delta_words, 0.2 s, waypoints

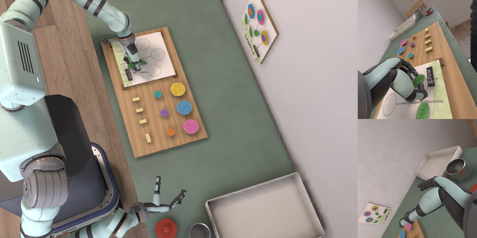R 91 1264 271, 41 -5 91, 85 38 -36, 81, tips 13 -10 103, 18 89 104, 3 90 105. L -64 1410 789, -11 99 -10, -73 -1 68, 12, tips 14 -21 90, 15 -55 92, 5 -37 58. Base. Camera 1465, 9 92 37, 100 -9 0

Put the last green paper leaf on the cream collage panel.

R right 0 tipaway 0 L left 7 down 3 away 34 ccw 5 close 1t500499500i500501500m500500500 B500500500
